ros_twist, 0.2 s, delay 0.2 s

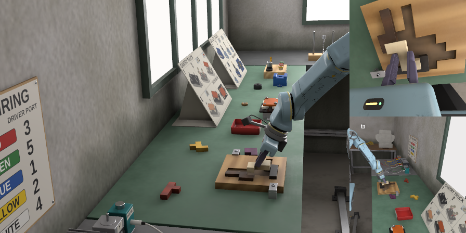R 460 218 64, 46 0 -89, -1 -100 0, 20. Base. Camera 344 1582 638, 25 -92 -30, -97 -25 -5

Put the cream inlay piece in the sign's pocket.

twist: {linear: {x: -0.002, y: 0.004, z: -0.013}, angular: {x: 0.00, y: 0.00, z: 0.00}}
gripper: {position: 0.000}
cmd_vel: {linear: {x: 0.000, y: 0.000}, angular: {z: 0.00}}
